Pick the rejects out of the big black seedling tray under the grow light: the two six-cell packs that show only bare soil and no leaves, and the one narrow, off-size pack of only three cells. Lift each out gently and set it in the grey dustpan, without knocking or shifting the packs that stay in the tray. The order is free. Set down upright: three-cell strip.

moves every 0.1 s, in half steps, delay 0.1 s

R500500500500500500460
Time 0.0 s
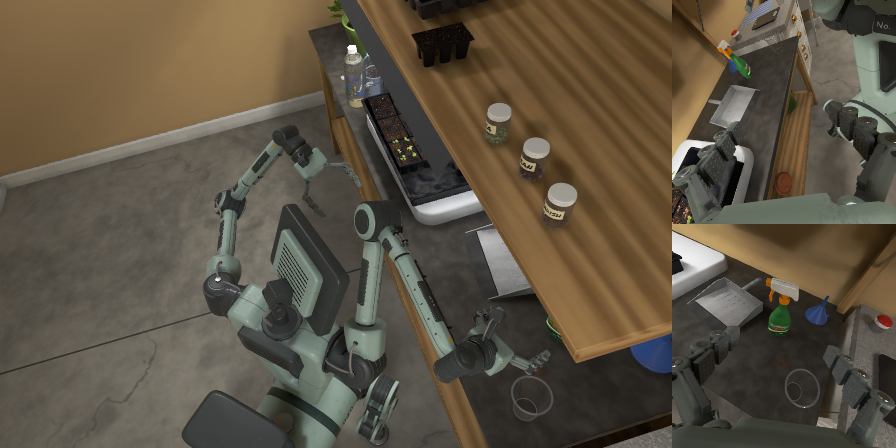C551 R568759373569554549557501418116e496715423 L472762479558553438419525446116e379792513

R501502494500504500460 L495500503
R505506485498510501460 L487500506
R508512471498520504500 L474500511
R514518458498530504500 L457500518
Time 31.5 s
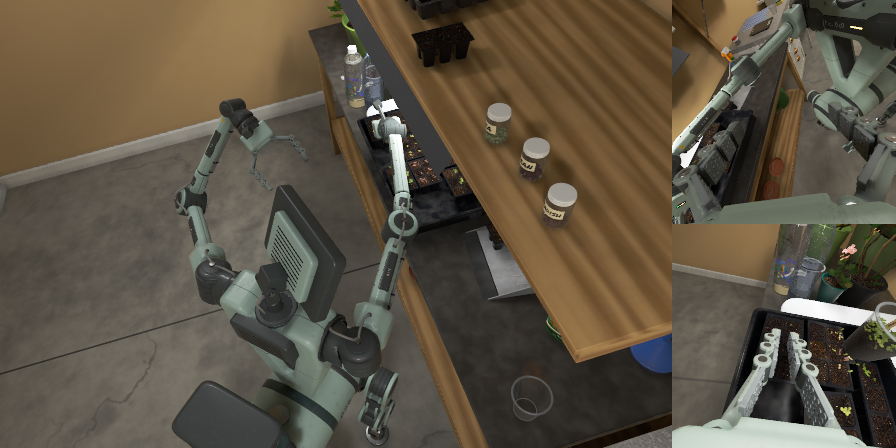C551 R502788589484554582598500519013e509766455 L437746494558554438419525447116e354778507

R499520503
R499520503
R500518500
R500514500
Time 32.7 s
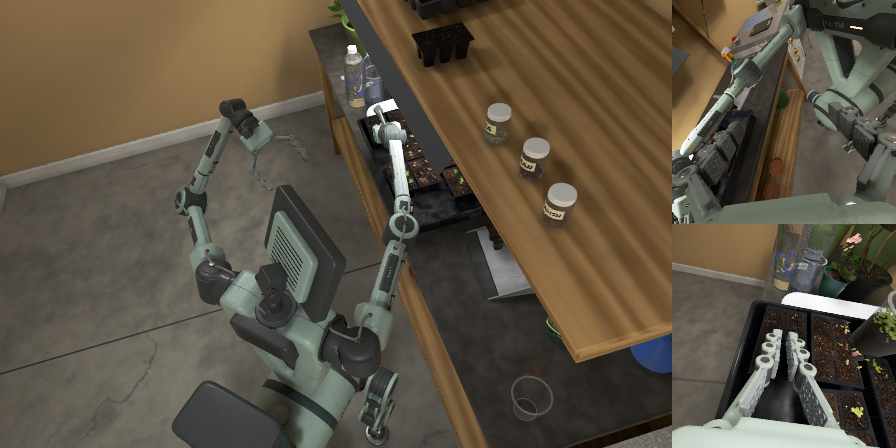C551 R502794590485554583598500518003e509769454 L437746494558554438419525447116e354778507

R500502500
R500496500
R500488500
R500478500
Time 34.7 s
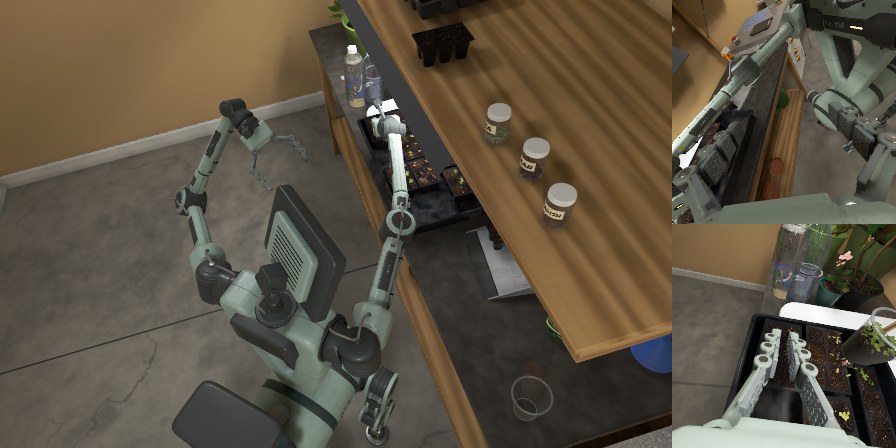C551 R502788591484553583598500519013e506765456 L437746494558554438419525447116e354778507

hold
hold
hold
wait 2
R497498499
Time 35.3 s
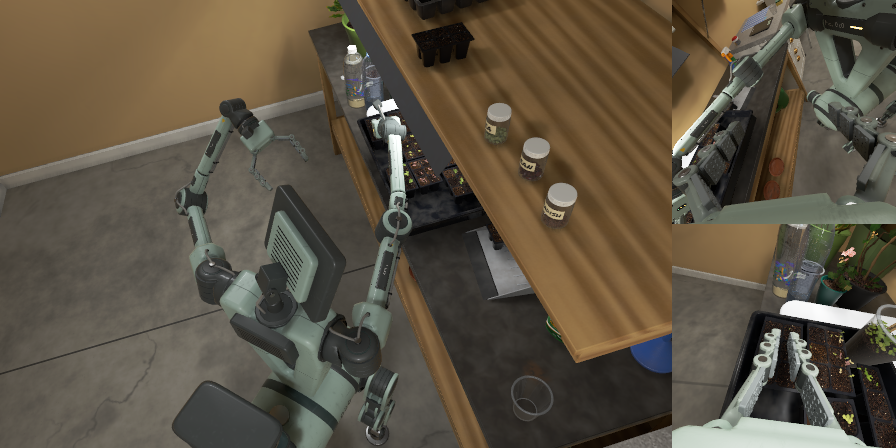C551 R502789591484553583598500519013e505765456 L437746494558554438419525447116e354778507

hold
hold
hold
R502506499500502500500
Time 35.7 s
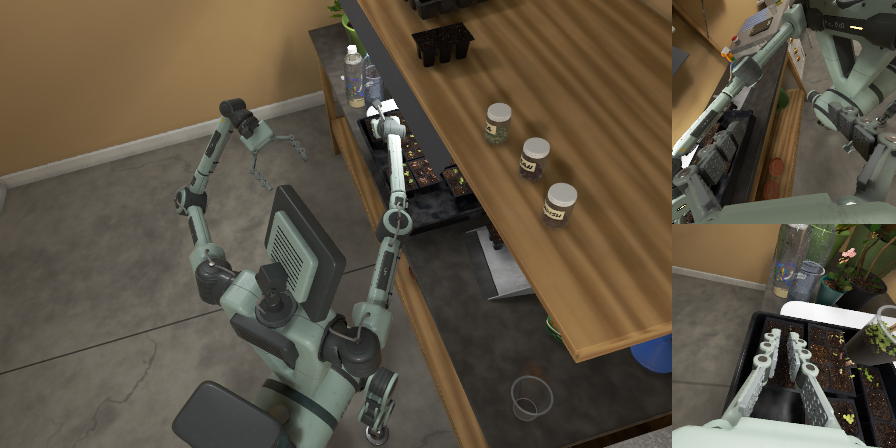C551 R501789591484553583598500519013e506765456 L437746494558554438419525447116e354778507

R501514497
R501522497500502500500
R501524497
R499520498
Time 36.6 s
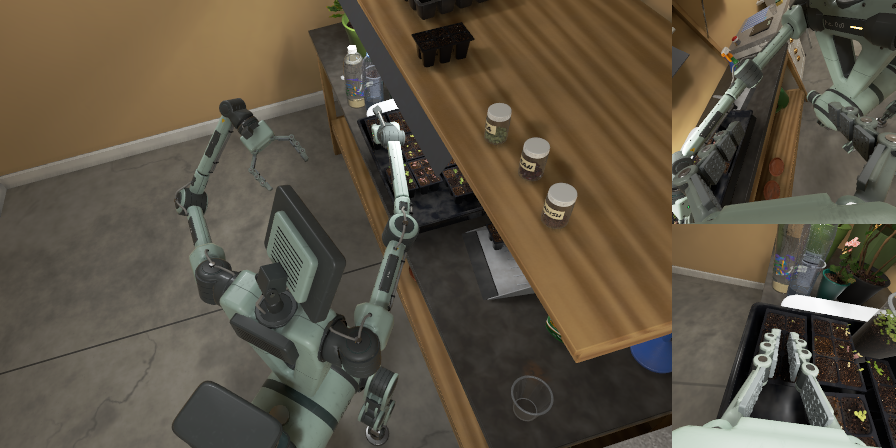C551 R502794590485552584598500518013e509769454 L437746494558554438419525447116e354778507

hold
hold
hold
hold
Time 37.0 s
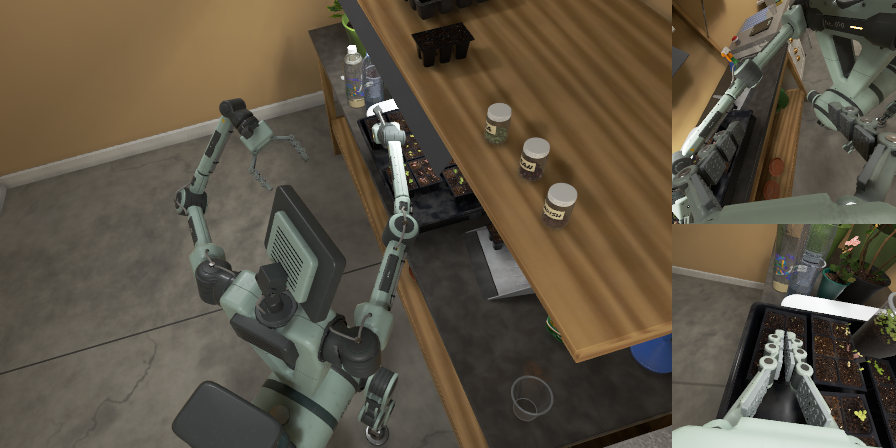C551 R502794590485553584598500518002e509769454 L437746494558554438419525447116e354778507

hold
R498498501
R500490500
R500480500
R499468498
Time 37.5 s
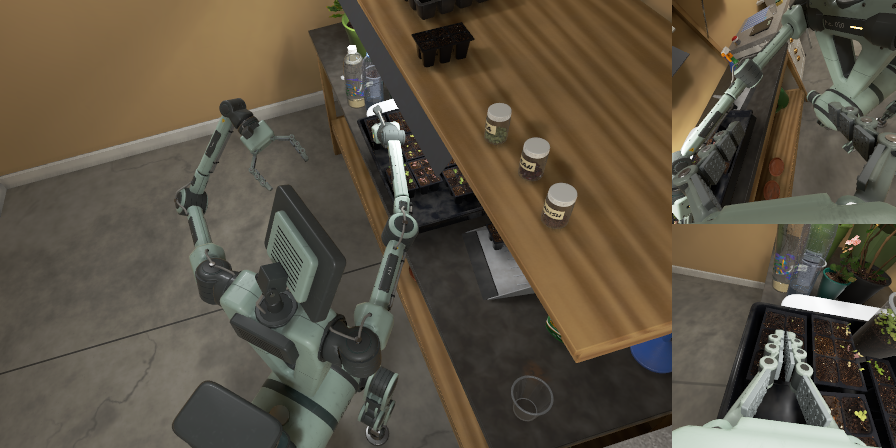C551 R502793590485553583598500518002e509768455 L437746494558554438419525446116e354778507

R499462498502500499500
R502460499
R502458496503500501500
R501456497
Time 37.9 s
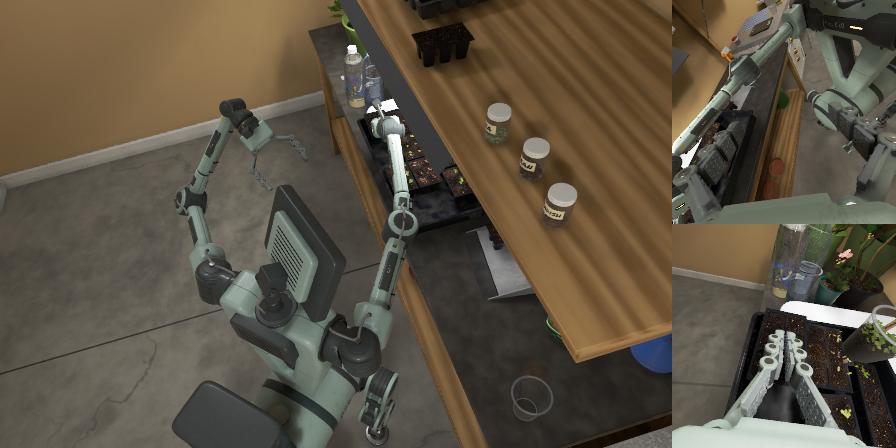C551 R502785590485553584598500518002e510764454 L437746494558554438419525447116e354778507

R501466497503500501500
R497478499503500501500
R500490500
R500496500
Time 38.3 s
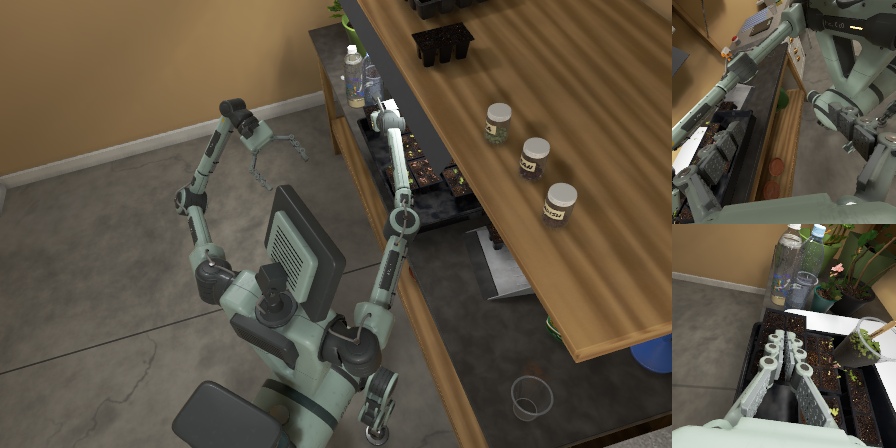C551 R502779590485551585598500518002e510762454 L437746494558554438419525447116e354778507

hold
hold
R504496491502504499500
R505494478503508501500
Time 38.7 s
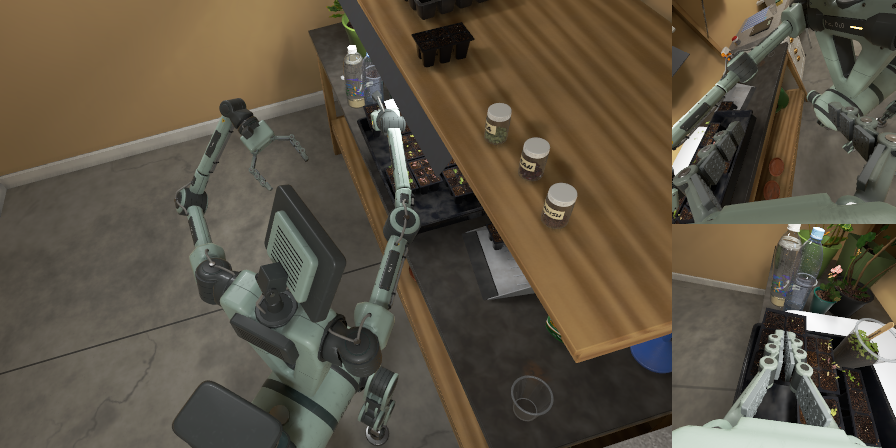C551 R502778589486551585599499516002e513762453 L437746494558553438419525447116e354778507

R514492458503512501500
R518492439503516501500
R525488419501522502500
R528486405498528501500
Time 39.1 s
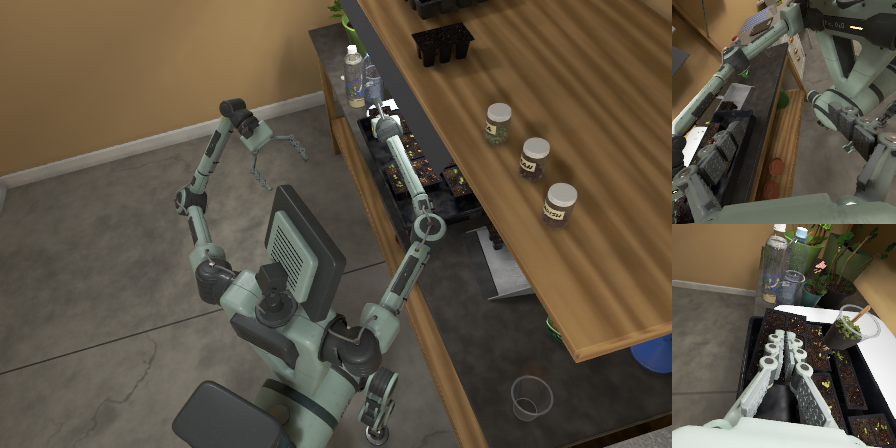C551 R506776576498548588600500503002e532760442 L437746494558553438419525446116e353778506

R532484400496530500500
R533486399494530501500
R534488401494528501500
R534490401494528501500
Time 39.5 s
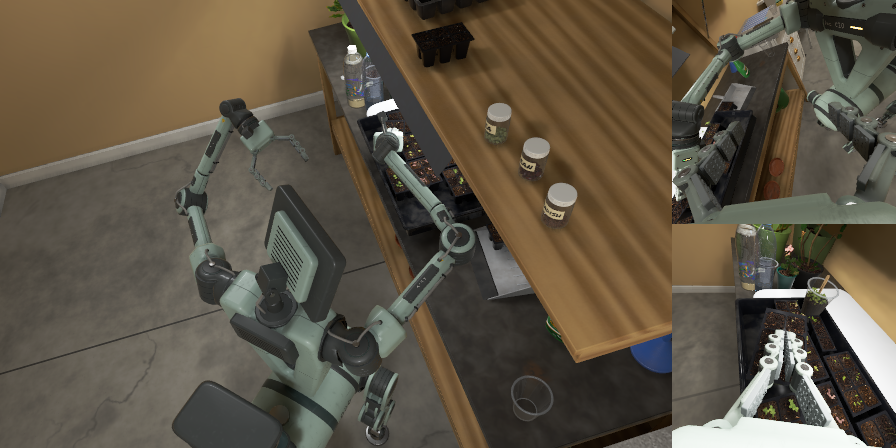C551 R513774554516551585598500481002e545755429 L437746494558553438419525446116e354778506

R536492399496530500500
R539496400497530502500
R540498402497530502500
R540500402496530500500
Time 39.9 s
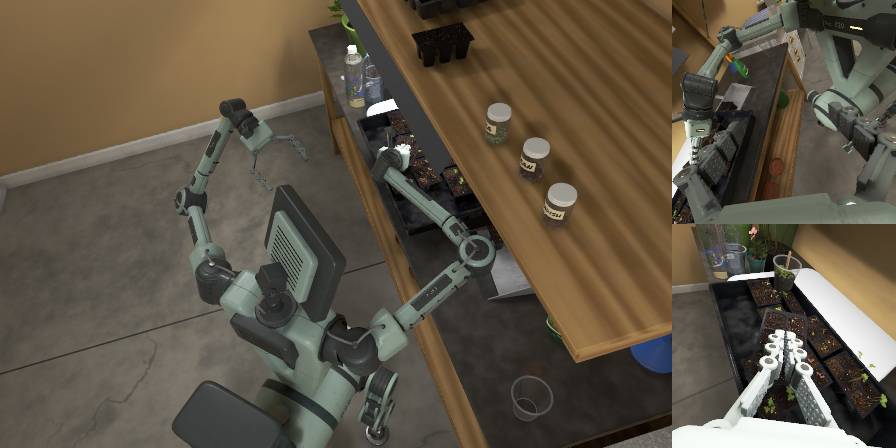C551 R521773532533552578592501461002e553753418 L437746494558553438419525447116e354778506

R540500402497532499500
R544502401498532501500e518488458
R548504404498532501500e519490455
R552506406497532499500e519496455
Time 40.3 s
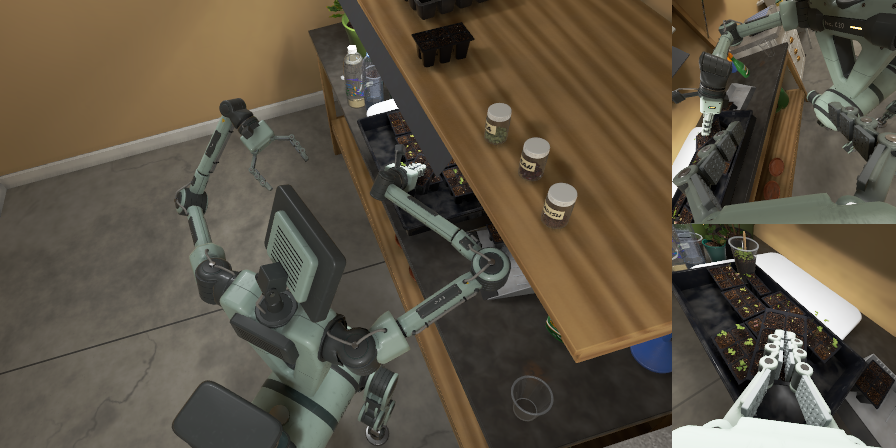C551 R531774511550553569581501441002e559752407 L437746494558553438419525447116e354778506

R559508409497532499500e518500453
R566508414497532499500e517502452
R572510419498534501500e517506452
R577510423500534500500e514506451
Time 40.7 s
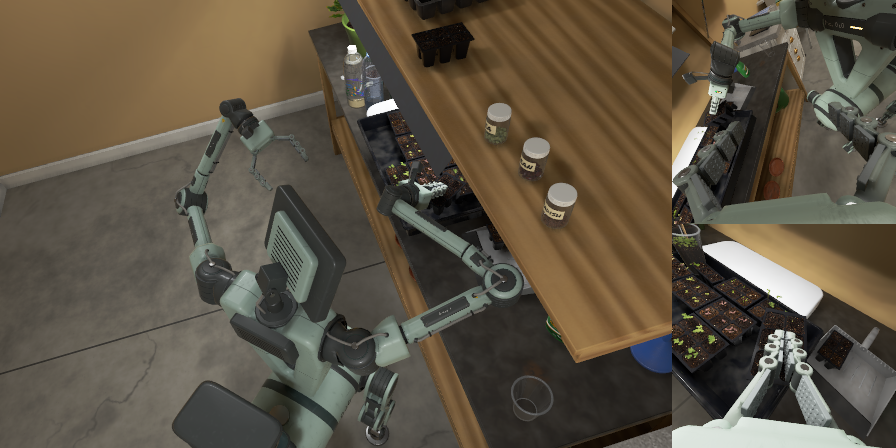C551 R545776492564553555565501424002e563753396 L437746494558553438419525446116e354778506

R582512427499534498500
R585514433499534498500
R587518439497532499500
R588522440497532499500
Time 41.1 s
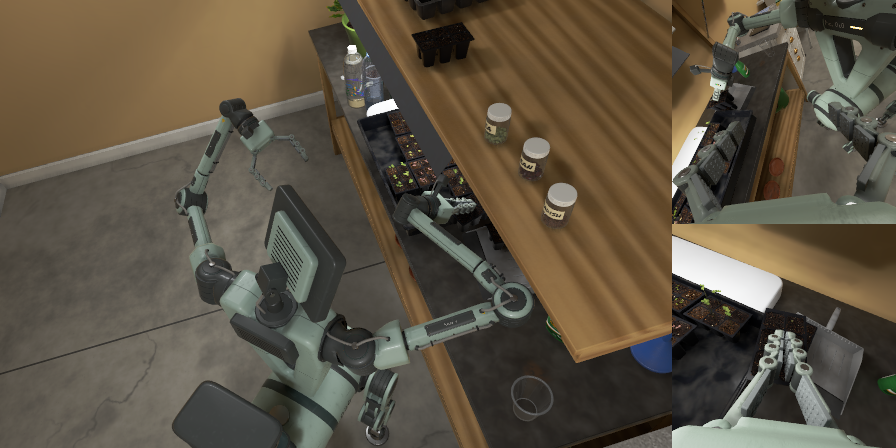C551 R563779478576553538544500410002e566756386 L437746494558553438419525446116e354778507

R587526443500532500500
R586528446500532500500e505514464
R588528448500532500500e503510470
R580532450500530500500e501510476
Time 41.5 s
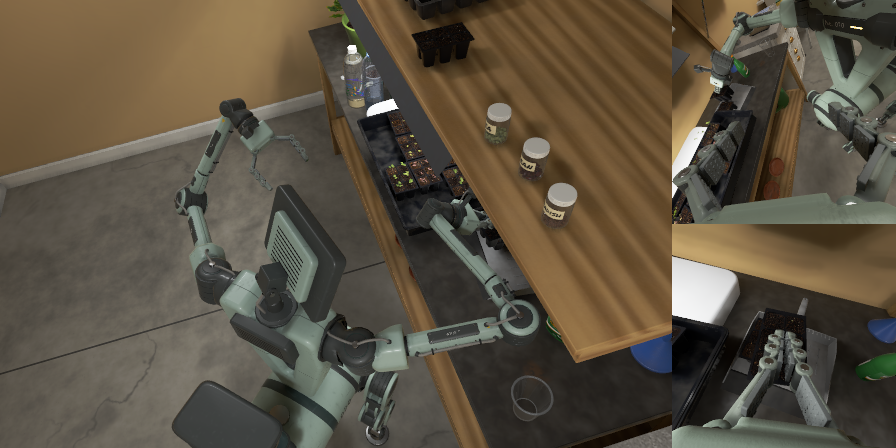C551 R583785466583553518521500402002e567759377 L437746494558553438419525446116e353778506

R554544466500520500500
R527556483499510498500
R508562495
R502562499
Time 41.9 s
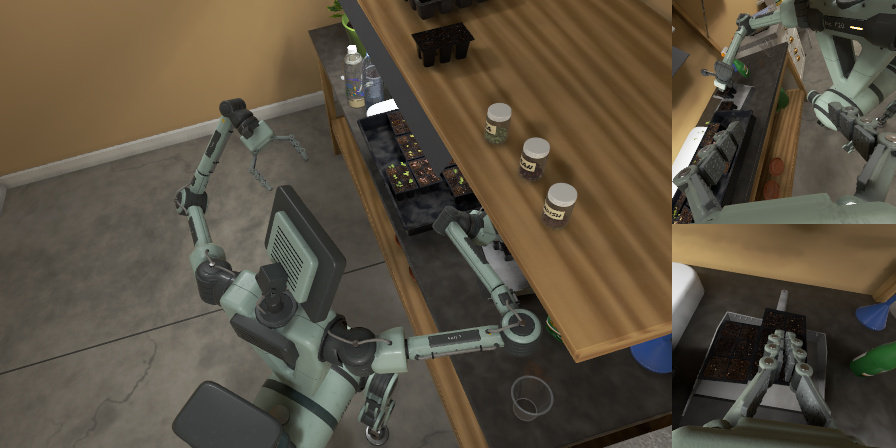C551 R591797461585553509511500401002e568764375 L437746494558554438419525446116e354778507

R498552501
R497542499
R498528501
R500518500501500502510
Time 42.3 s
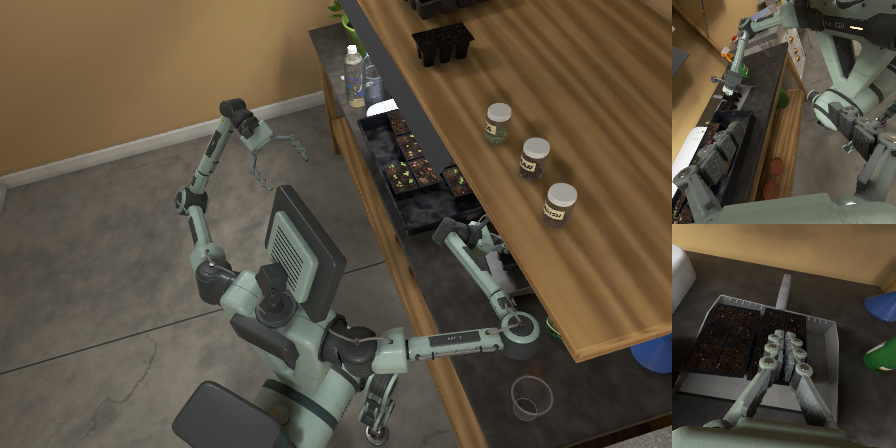C551 R591807461585553509511500401002e568767375 L437746494558554438419525447116e354778507

R500508500501500502507
R500502500500500500500
hold
hold
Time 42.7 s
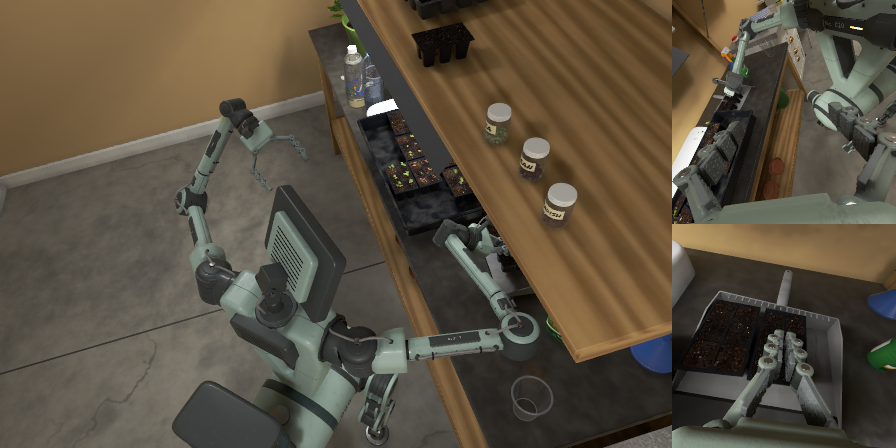C551 R591808461584553510511500401012e568767375 L437746494558554438419525447116e354778507

hold
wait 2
R500490500
R498478501500500500533
R491460508499496503500
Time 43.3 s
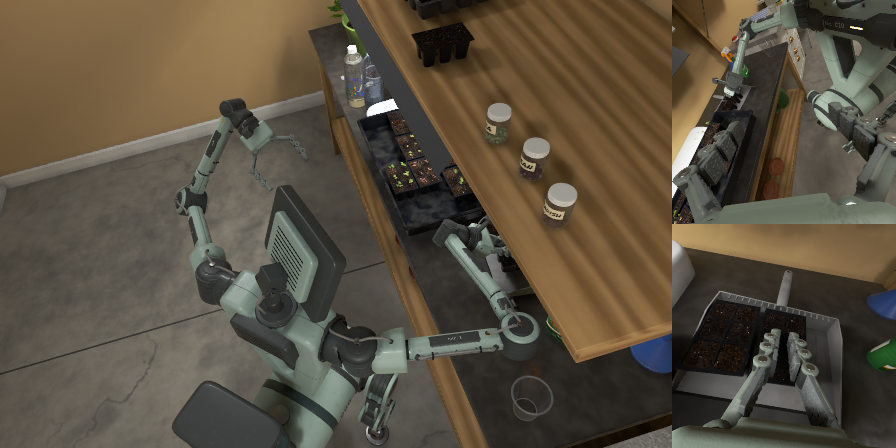C551 R591806461584553510511500401013e568767375 L437746494558554438419525447116e354778507

R480448517500490507500
R463452535499480513500e498474508
R449464551496472517500e498474515
R440470559495468515500e497480525
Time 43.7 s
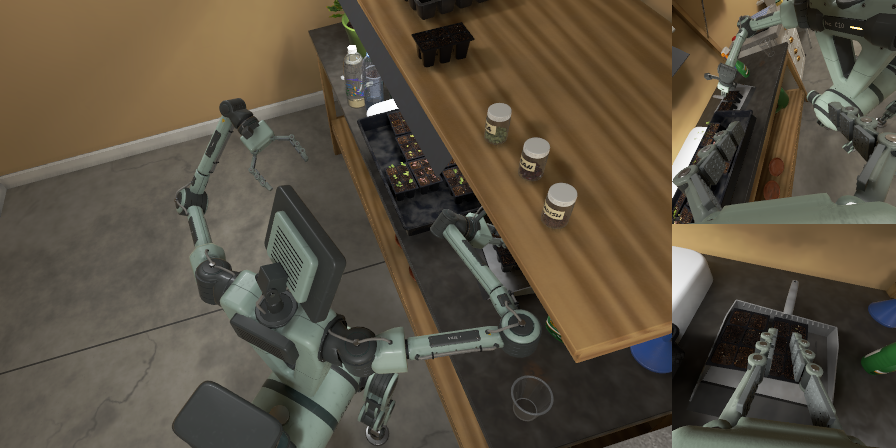C551 R585797467579559518522500403034e567762377 L437746494558554438419525447116e354778507

R435472562495468515500e496480531
R434474565496466512500
R433476570495464510500
R431480574495464508500
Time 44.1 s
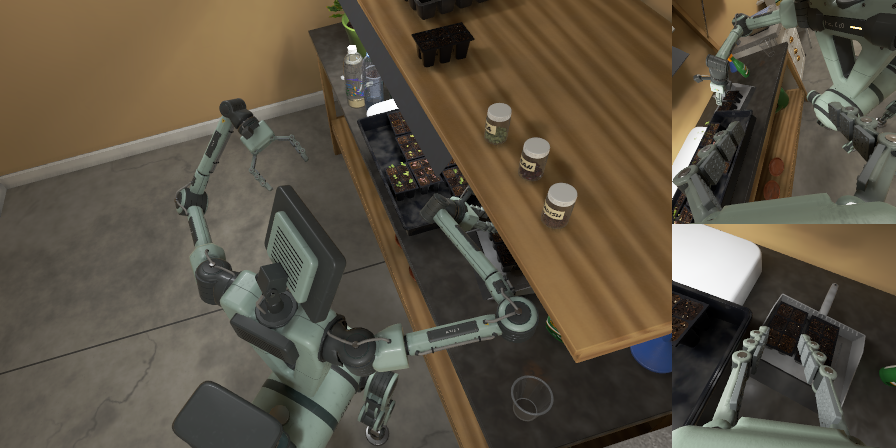C551 R570791480566567534546499411046e566758385 L437746494558554438419525447116e354779507

R429484575499464506500
R431490578499464503500
R434494584500462500500e489496547
R436498587503462498500e486492546
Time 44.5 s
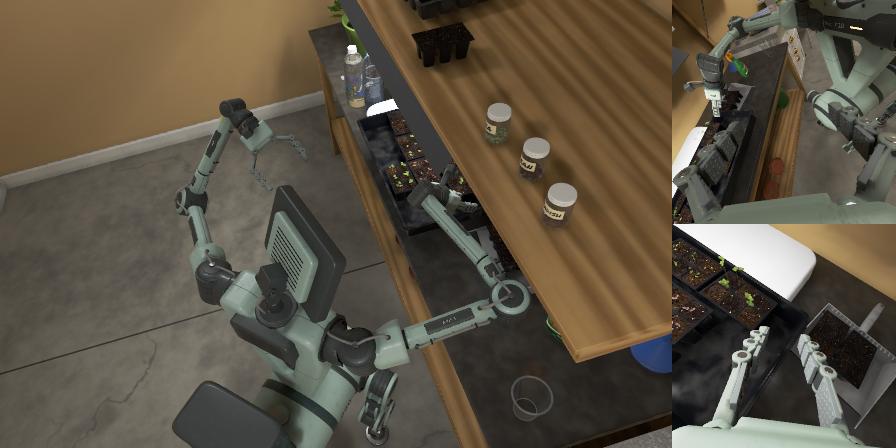C551 R555787497553570548568499427046e564757396 L437746494558554438419525447116e354778507

R440498589505462497500
R450500593506464499500
R459500596508464497500
R470500599508462497500
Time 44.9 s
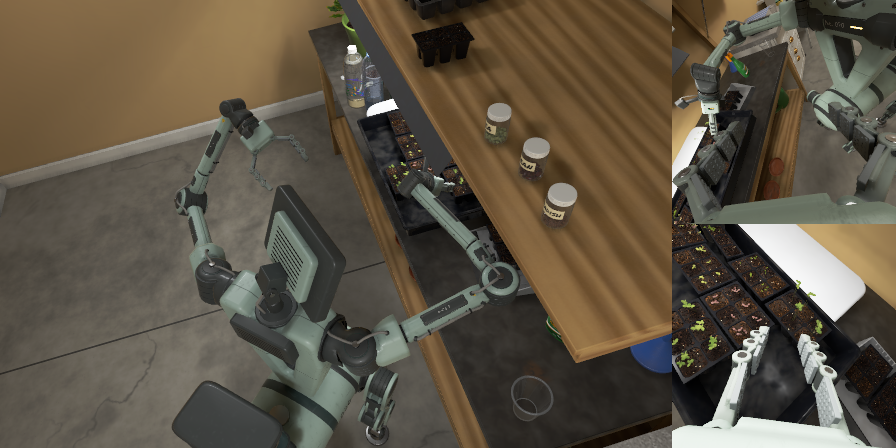C551 R542787517538568563585500448046e560757407 L437746494558554438419525447116e354778507

R478500601508462497500
R490500605508464497500
R500500606508464497500
R510498607508464497500
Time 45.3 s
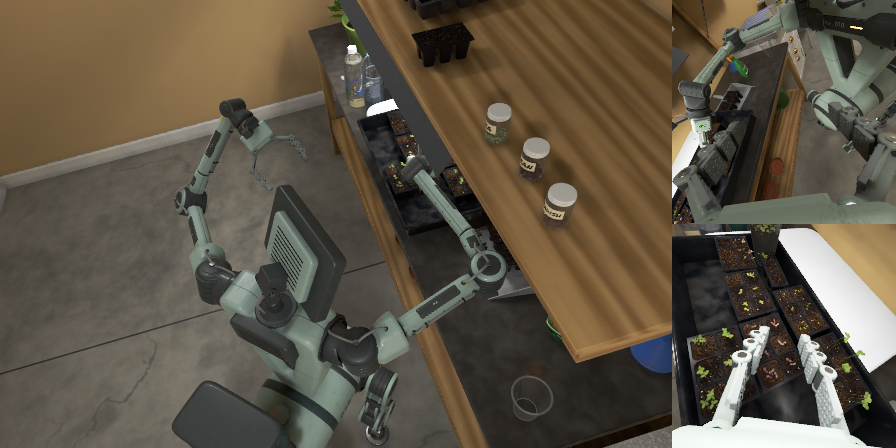C551 R538787540520565574596500474046e554761418 L437746494558554438419525447116e354778507

R516500605509466499500
R521500605512466500500
R523502601513468499500
R524504587513474499500
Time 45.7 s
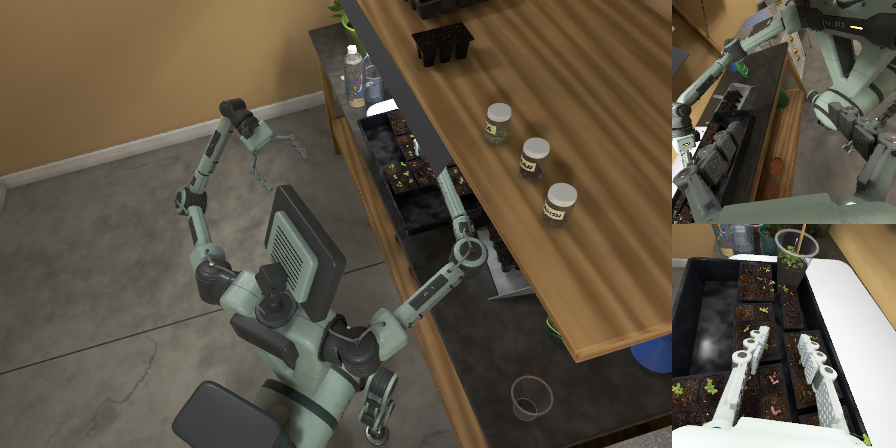C551 R540787563500560580600500500046e543765433 L437746494558554438419525446116e354778507

R520508570513480499500
R517508550512486500500
R510510531507492500500
R507506515
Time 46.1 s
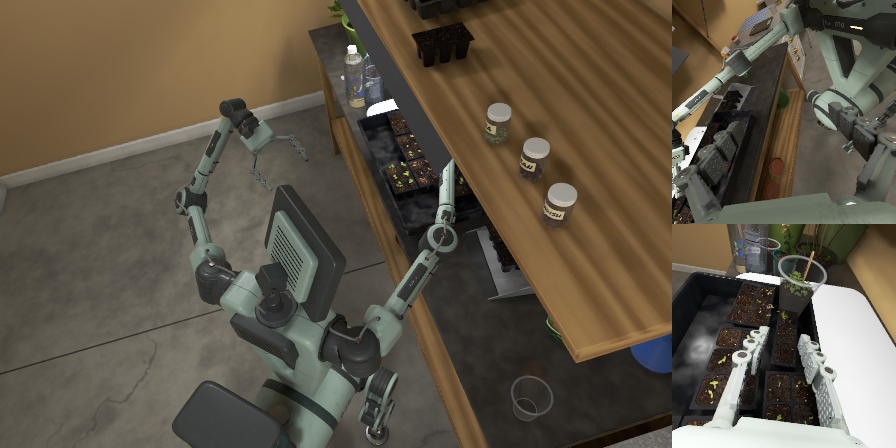C551 R543788577487554583599501515046e528767445 L437746494558554438419525447116e354778507

hold
hold
hold
hold
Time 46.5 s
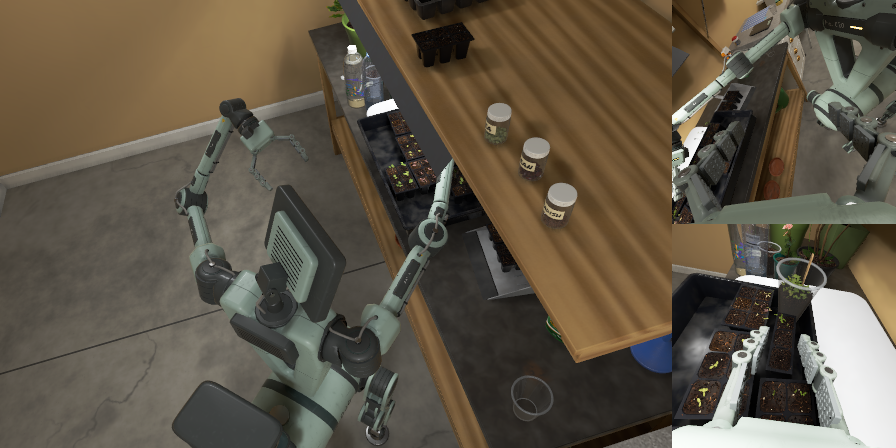C551 R543788578487553584599500516046e527767446 L437746494558554438419525447116e354778507

hold
hold
R503502501
hold
hold
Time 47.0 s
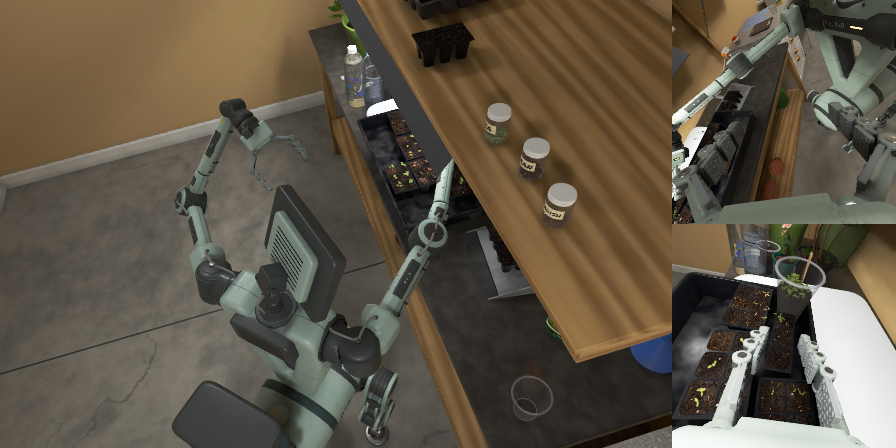C551 R544789578487553584599500515046e526767446 L437746494558554438419525446116e354778507

hold
R500508500500498500500
R503516501
R503522501
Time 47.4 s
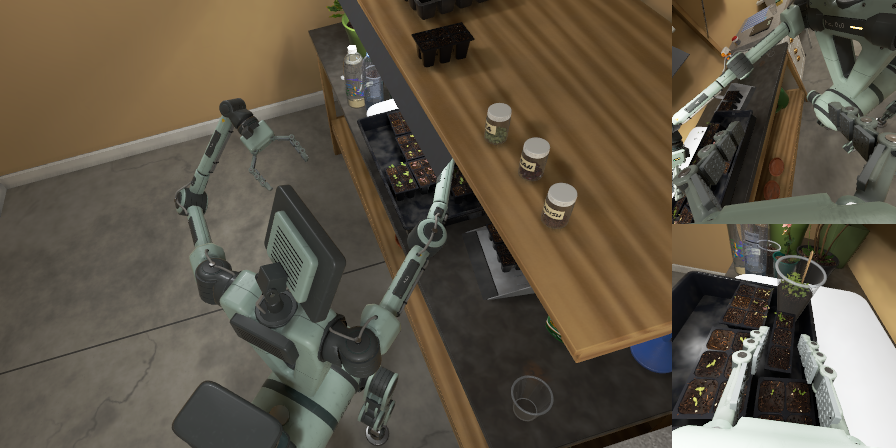C551 R544791578486553584599500516046e526767447 L437746494558554438419525447116e354778507

R501522502
R500520500
R500516500
R500510500
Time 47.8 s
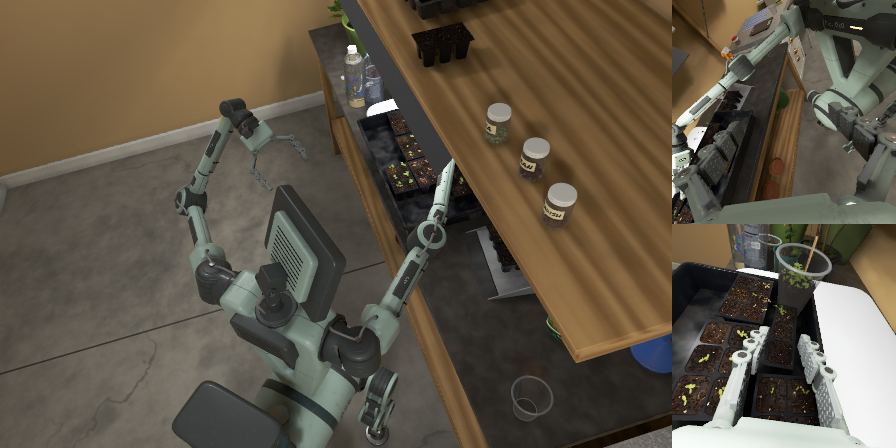C551 R544795578486553584599500516046e526769447 L437746494558554438419525447116e354778507

hold
hold
R500500500500500500483
hold
hold
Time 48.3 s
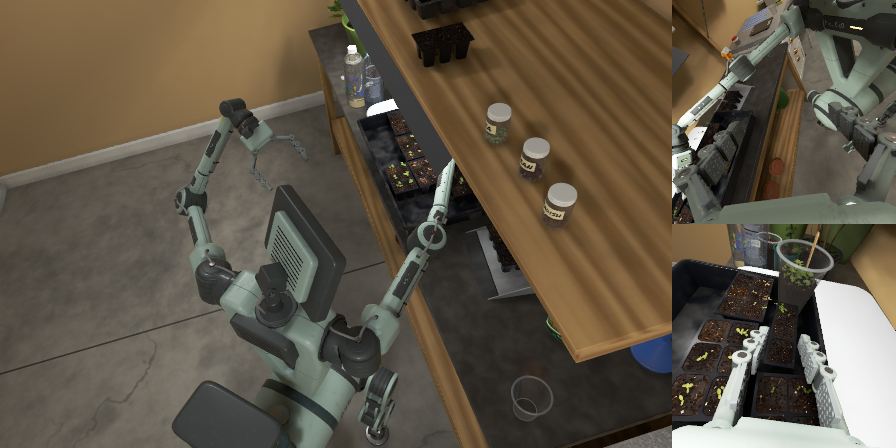C551 R544795578486553584599500516045e526770447 L437746494558554438419525447116e354778507

hold
hold
hold
R502498499
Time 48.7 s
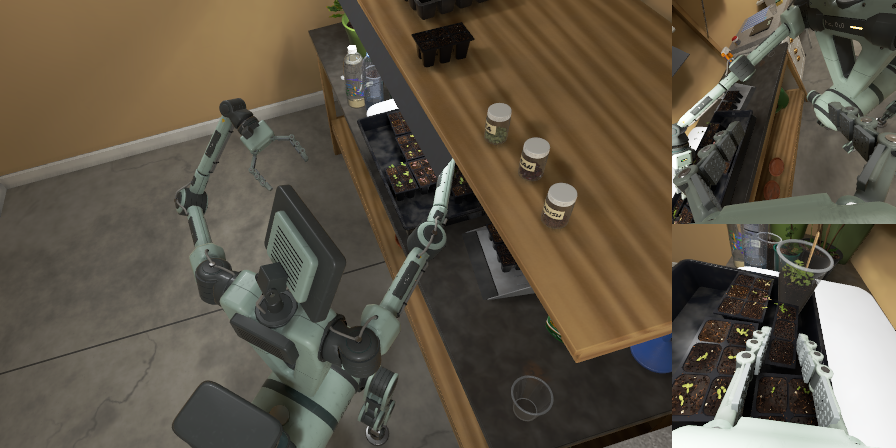C551 R544795578486553584599500516040e526770447 L437746494558554438419525447116e354778507

R501492497
R501484497
R501476494502500499500
R500470493
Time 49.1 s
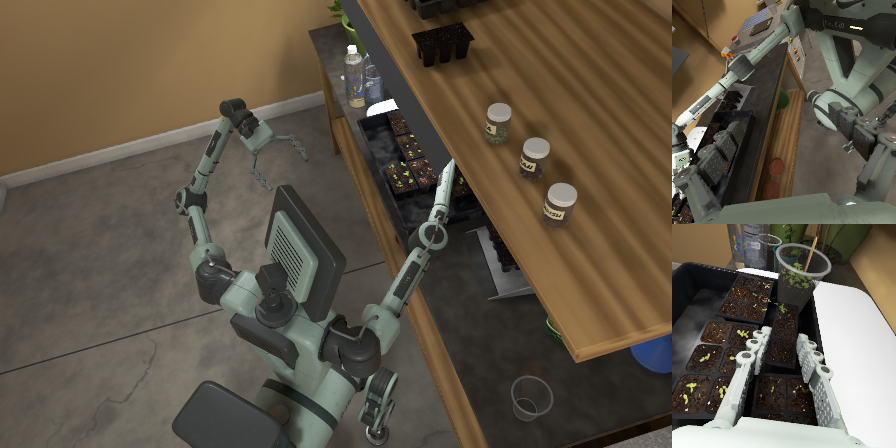C551 R544792578486553584599500516040e528769445 L437746494558553438419525447116e354778507

R502464492503500501500
R501458490
R501454487503500501500
R503456489504498500500
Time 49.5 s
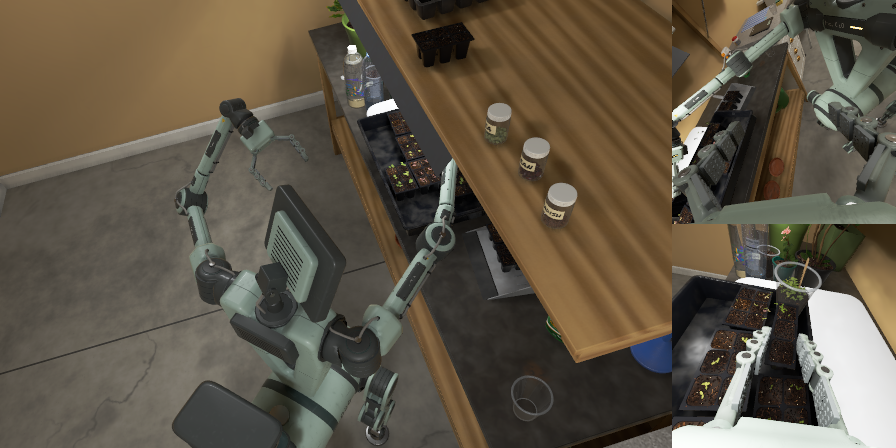C551 R545783576487551585599500516040e532766442 L437746494558553438419525447116e354778507

R502466492503498501500
R500478496501500502500
R501488497
hold
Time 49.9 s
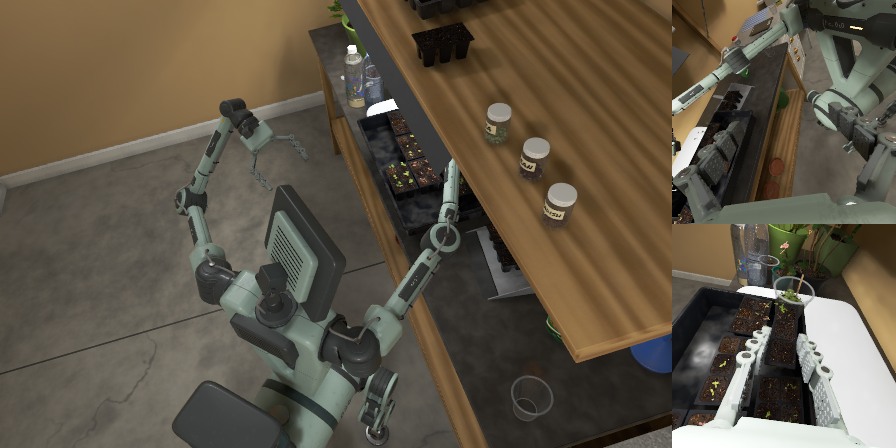C551 R545778574486550585599500516040e534764441 L437746494558553438419525447116e354778507

hold
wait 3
R496500500
hold
hold
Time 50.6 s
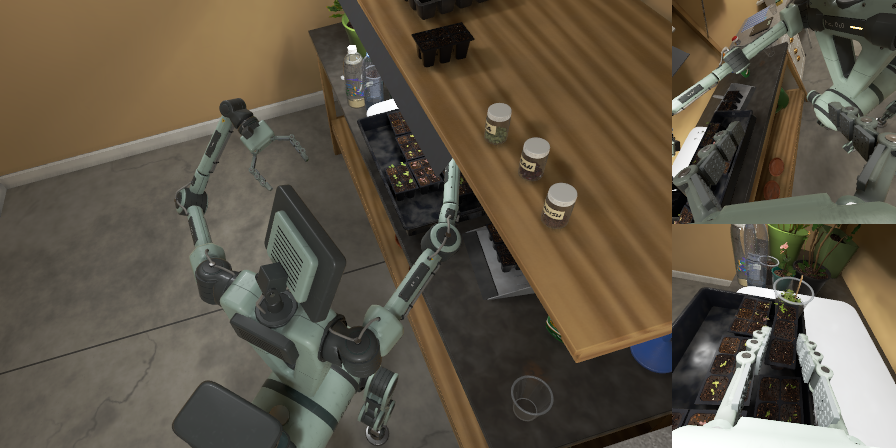C551 R545778574486550585599500516040e534765441 L437746494558554438419525447116e354778507

hold
R499496491503504501500
R496496479503508501500
R491496456503512501500
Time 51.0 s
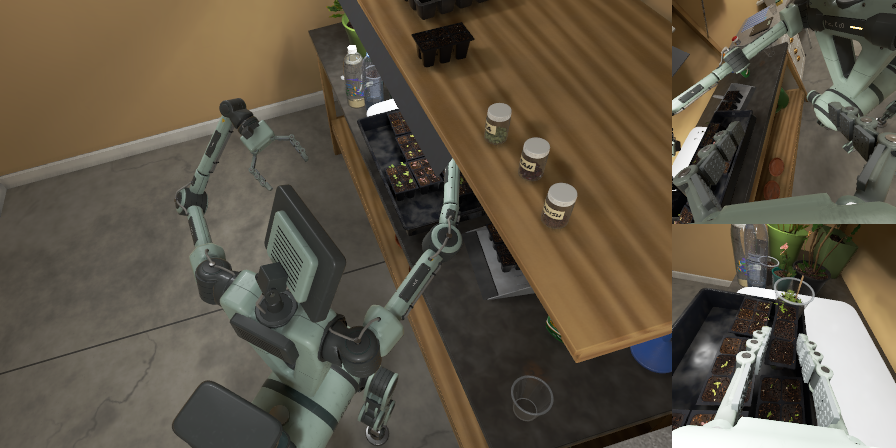C551 R544778573488549586599500514040e539766437 L437746494558553438419525447116e354778507

R484496437503518501500
R477498415503524501500
R474500403500526500500
R473502397498528501500
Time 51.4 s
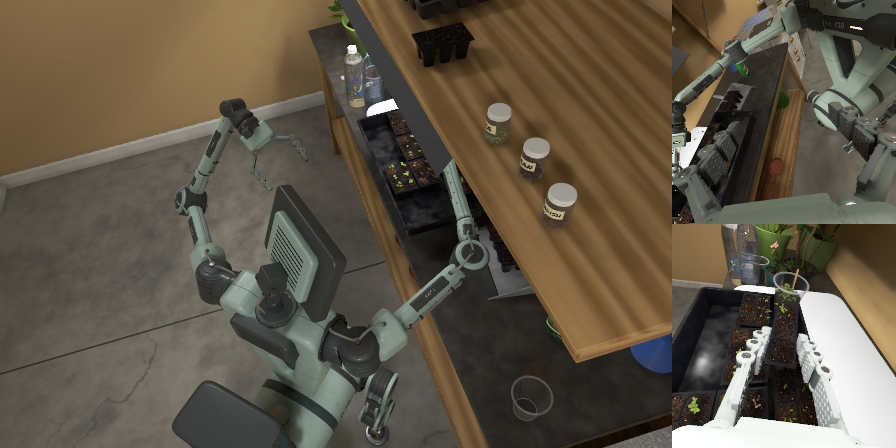C551 R541777558502547588600499498040e554763419 L437746494558553438419525446116e354778507

R476502397497530502500
R480500397497532502500
R485500396496532500500e519486455
R488500394494532501500e515484460
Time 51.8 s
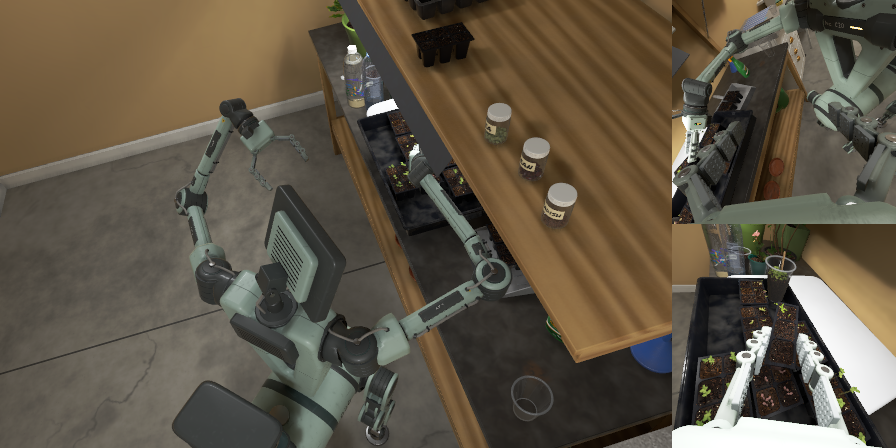C551 R536778534522548585597500475040e561762406 L437746494558553438419525447116e354778507

R490500393492532503500e513484464
R495500394494532501500e510486468
R502500395494534501500e508484471
R513500393495534503500
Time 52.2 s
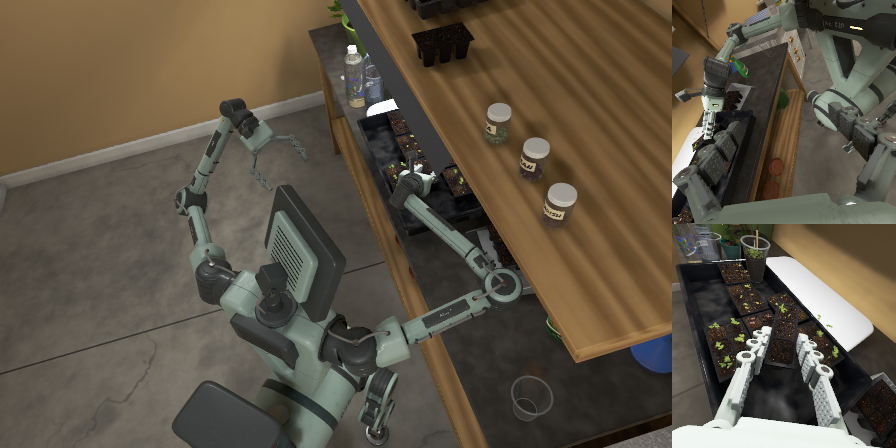C551 R534778511540551576589500454040e563759398 L437746494558553438419525447116e354778507

R523502394497536502500
R539504400497538499500
R552506406497538499500
R561508410497538499500
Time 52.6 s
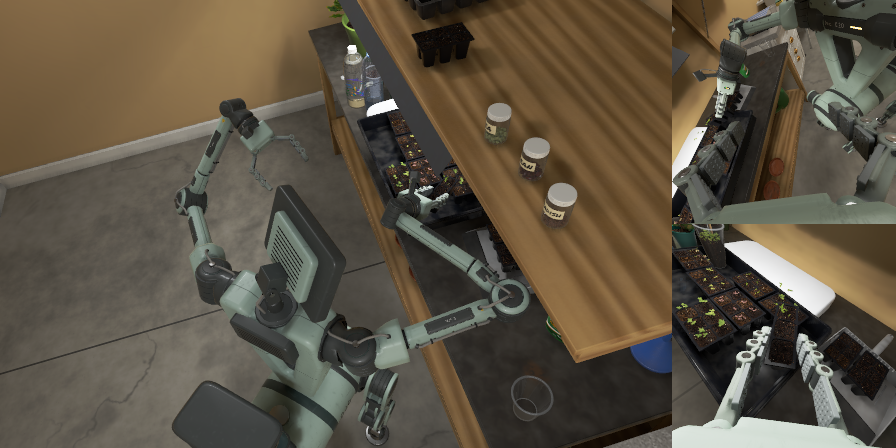C551 R541779488557552563574500432040e566759389 L437746494558553438419525447116e354778507

R569510414499540498500e507500455
R574512418499540498500e506502454
R578514421498538501500e504508450
R579518422498536501500e504512446
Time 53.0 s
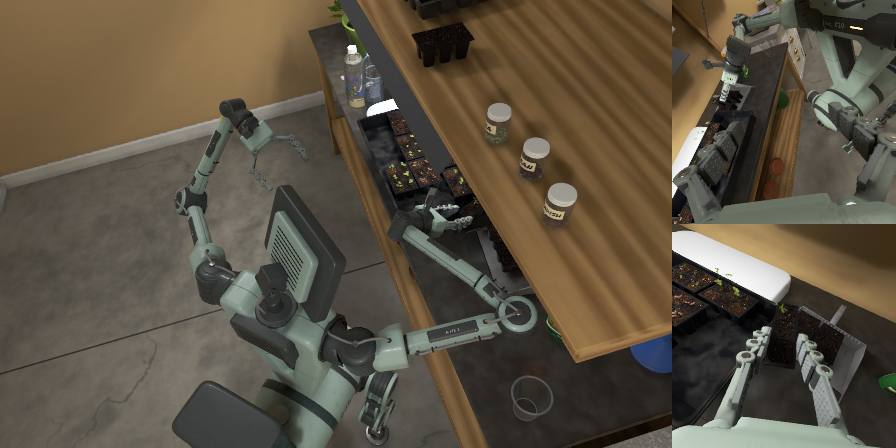C551 R556781470573552545552501415040e567760378 L437746494558553438419525446116e354778506

R580520424497536499500e501514450
R579520427499536498500e500512451
R579520430500534500500
R579522430500534500500
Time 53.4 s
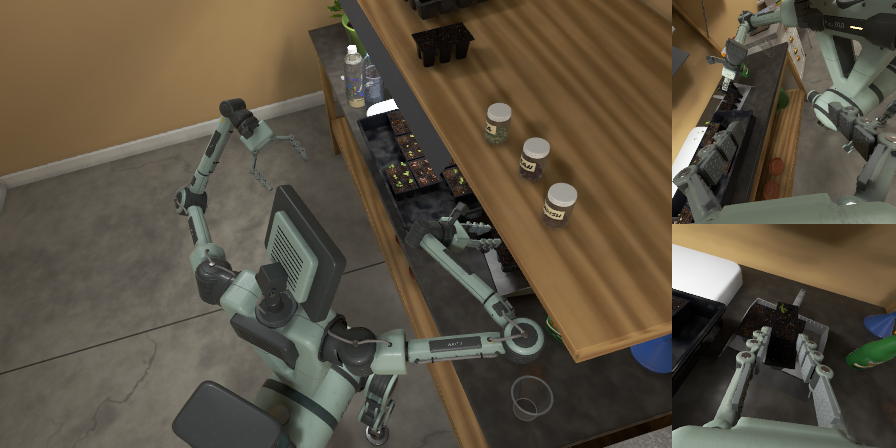C551 R573786454582552524528500404040e567763366 L437746494558553438419525446116e354778507

R572524434498532501500
R553538453498522501500
R529552475500512500500
R510562489
